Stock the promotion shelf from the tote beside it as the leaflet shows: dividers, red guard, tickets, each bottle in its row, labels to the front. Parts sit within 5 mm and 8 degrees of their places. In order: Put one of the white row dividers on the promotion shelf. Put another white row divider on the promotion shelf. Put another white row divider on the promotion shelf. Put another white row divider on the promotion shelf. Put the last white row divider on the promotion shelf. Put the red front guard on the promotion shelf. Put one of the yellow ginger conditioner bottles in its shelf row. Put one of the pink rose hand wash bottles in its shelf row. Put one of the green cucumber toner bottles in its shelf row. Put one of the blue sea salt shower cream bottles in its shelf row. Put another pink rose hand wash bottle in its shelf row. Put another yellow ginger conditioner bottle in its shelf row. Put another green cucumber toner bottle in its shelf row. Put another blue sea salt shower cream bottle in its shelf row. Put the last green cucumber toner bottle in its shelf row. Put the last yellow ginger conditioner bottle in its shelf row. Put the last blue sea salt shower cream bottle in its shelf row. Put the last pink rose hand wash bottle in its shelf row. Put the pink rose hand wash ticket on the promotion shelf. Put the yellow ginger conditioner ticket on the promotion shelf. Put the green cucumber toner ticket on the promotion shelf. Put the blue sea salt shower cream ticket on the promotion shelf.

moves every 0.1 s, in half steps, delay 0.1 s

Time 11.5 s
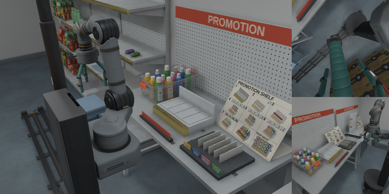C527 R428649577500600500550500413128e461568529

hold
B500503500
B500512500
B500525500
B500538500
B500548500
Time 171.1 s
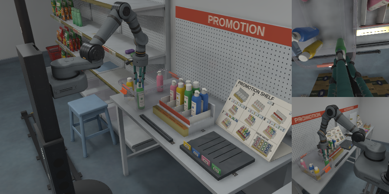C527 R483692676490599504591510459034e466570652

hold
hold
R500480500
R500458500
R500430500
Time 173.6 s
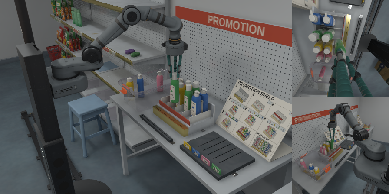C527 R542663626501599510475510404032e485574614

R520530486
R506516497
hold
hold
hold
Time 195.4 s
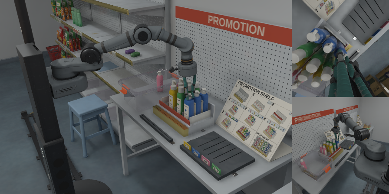C527 R556685608507600499542496409027e495592608

hold
hold
R500500500500500500515
hold
hold
hold
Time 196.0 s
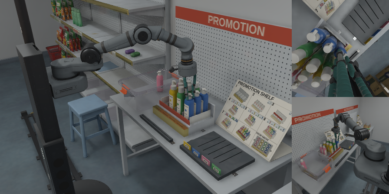C527 R556685608507600499542496409037e495593608

hold
R500486500
R500464500501500501500
R499438504
R494418511500502500500
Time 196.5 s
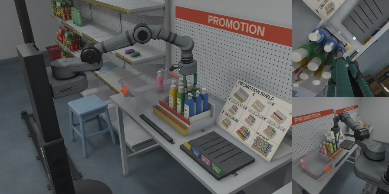C527 R556678608506600500542497409042e494590608

R485434544500506500503
R473468582503510500500
R467496605506516500500
R464508608508524497505
R466514606511528497500
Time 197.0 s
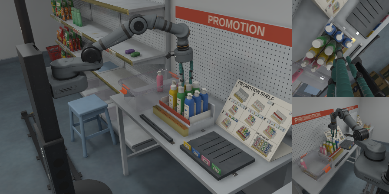C527 R550669626508600502532499405043e487578619

R464512605511530497504
R466512606513532498500
R466514609513532498500
R467514608513532498500
R464514608514530500500
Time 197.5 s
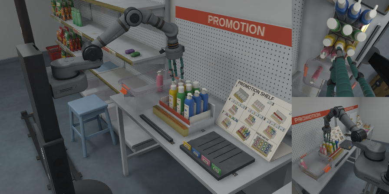C527 R541673655512599510504509400048e481574635

R466512606514530500500
R466512606516532498500
R466512609516532498500
R466512606514530500500
R464514608516530501500
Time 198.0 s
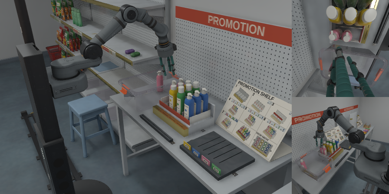C527 R532677685517597518475522406048e474574651

R466514606516530501500
R467514605516530501500
R467512608517528503500
R466512606514526503500
R466512606511522503500
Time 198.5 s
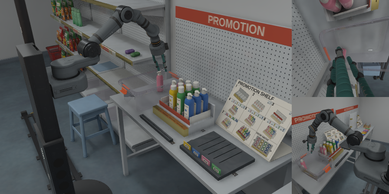C527 R523681714521594526450533420048e467579668

R471520601510516501500
R478528588506508500500
R489532562504504499500
R499530535
R503520514
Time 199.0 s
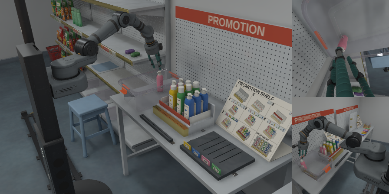C527 R517687736523593529441537428048e463590681

hold
hold
R501500499
R503502500
R507510507
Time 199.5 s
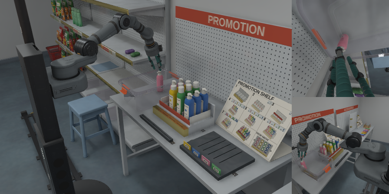C527 R518689737524593529441538428048e463591681

R510518515
R509532517
R507540513500500500497
R504540507
R504532501
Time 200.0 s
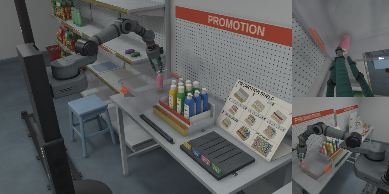C527 R520698740523593529441537428045e465601684

R501518499
R500506500
hold
hold
R500502500500500500460
R500502500500500500460
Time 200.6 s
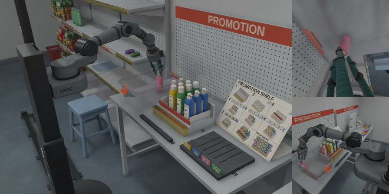C527 R520700740524593529441538428045e465603684

R500502500500500500460
R500500500500500500460
hold
hold
hold
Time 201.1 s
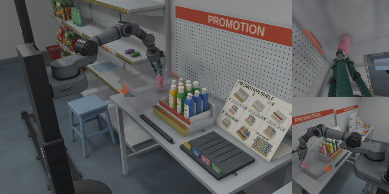C527 R520700740524593529441537428030e465603684

hold
hold
R500480497
R500456492
R504432473
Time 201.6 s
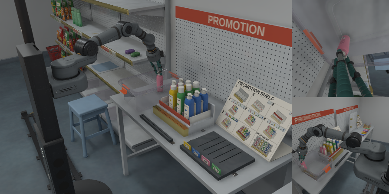C527 R520698740524593529441538428030e464599683

R504424450500498500500
R505424429500490500500
R506428416499480501500
R509428411499470501500
R507430409500460503500
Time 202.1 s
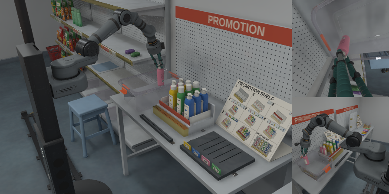C527 R521678724521593531449538423030e466577667

R506430411500454503500
R507430409499450501500
R507436409500450500500
R507440407500450500500
R509450402500450500500
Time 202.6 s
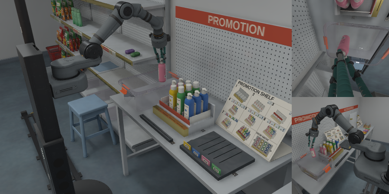C527 R523659697504593537491537408030e471568645

R510458395500450500500
R510466392500450500500
R510472390500448500500
R510482387499448501500
R510500392499450501500
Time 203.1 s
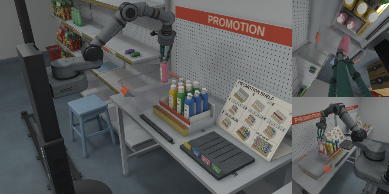C527 R525651671488593535530537412030e480570627

R508542421500456500500
R505580452500462500500
R501596479500474500500
R500590494500484500500
R499568496
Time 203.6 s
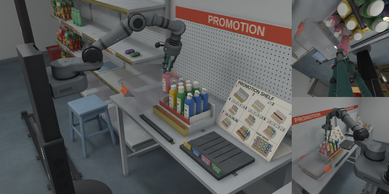C527 R527667656477593530557538427030e489583622

R499544496
R500520497
hold
hold
hold
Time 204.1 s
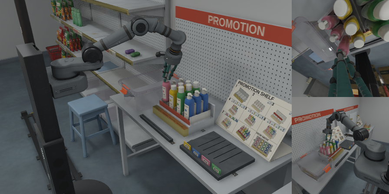C527 R527676655476593529558537428030e490585623

hold
hold
R503510506500498500500
R506522511501496501500
R503530511
R501532504
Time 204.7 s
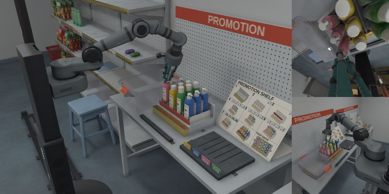C527 R528680657475592529559538429030e492590624

R500530500
R499526499
R500524500
R499520499
R500508500
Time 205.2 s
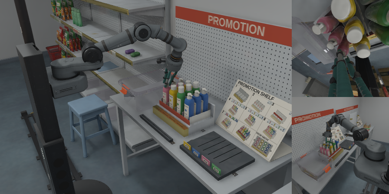C527 R527687657475592529559539429030e493594624

hold
hold
hold
hold
hold
hold
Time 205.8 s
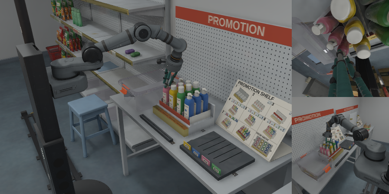C527 R527687657475592529559538429030e493594624

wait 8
R499504499499500501514
hold
R500502500500500500500
hold
hold
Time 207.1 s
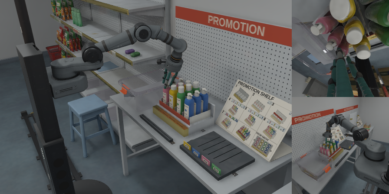C527 R527687657475592529559538429044e494594624

hold
R500492500
R500474500
R500452500
R499432501
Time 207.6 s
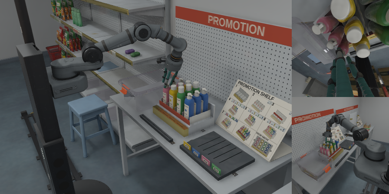C527 R527684657475592529559538429044e492591624

R499430501
R500442500
R500464500
R500484500
hold
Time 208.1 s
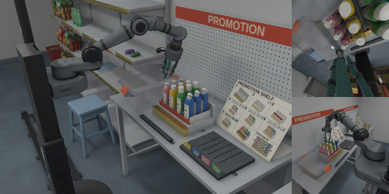C527 R527669657475592529559538429044e490585624

hold
hold
hold
B500498500
B500490500
B500478500
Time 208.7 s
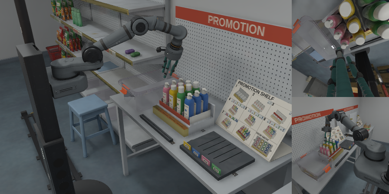C527 R528669656475592529559538429044e491585622

B500466500
B500455500
B499445500
B499440500
B500438499
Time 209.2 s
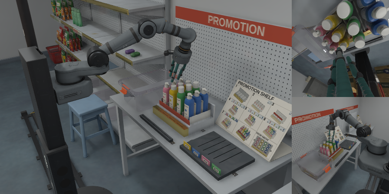C527 R543669630475592529559538429044e504585600

B500438499
B500440500
B500445500
B500453500
B500464500
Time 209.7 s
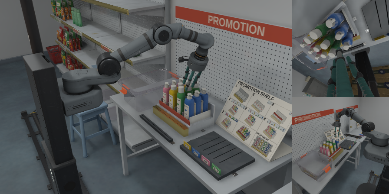C527 R557669606475592529559539429044e520585573

B500476500
B500489500
hold
hold
hold
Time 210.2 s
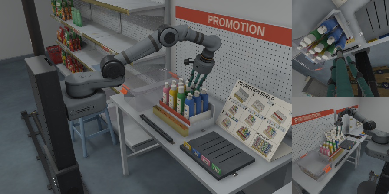C527 R560669601475592529559538429044e523585568

hold
hold
hold
hold
R497480503
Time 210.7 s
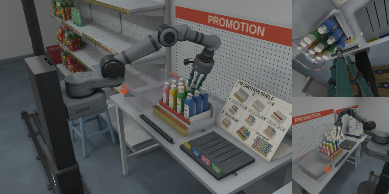C527 R560669601475592529559538429044e523585568

R492464506500500500507
R468468522
R440482539500496500522
R423500553500490497500
R416516558500486492525
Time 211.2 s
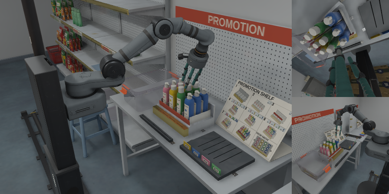C527 R549663609475593529562538431064e515573572

R413524555500478489500
R413524555498470487523
R412524556500466486500
R413524558500464486527
R412524556498462484500
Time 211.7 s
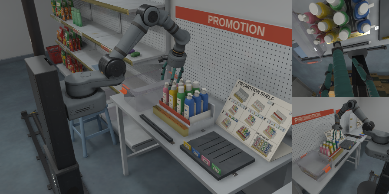C527 R526670625481596523582528451099e500563584

R412524556497462486525
R413524558497462486500
R414522556497462486500
R413524558497462489500
R413524558497462489500
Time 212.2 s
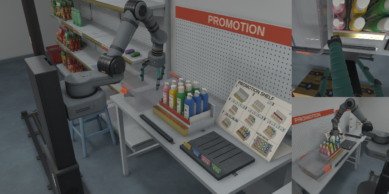C527 R502677640488598514597515483124e486561599

R414524556496460487500
R412524556496460487500
R410524558496462490500
R413524558494462492500
R413524558494460492500
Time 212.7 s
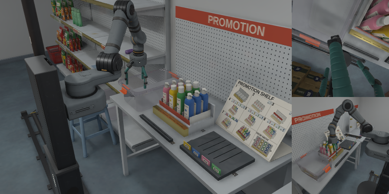C527 R478684656494600506598505520124e470563618

R414524556494462492500
R412524556494466492500
R412524556496472493500
R420522553496480496500
R431518545499488499500
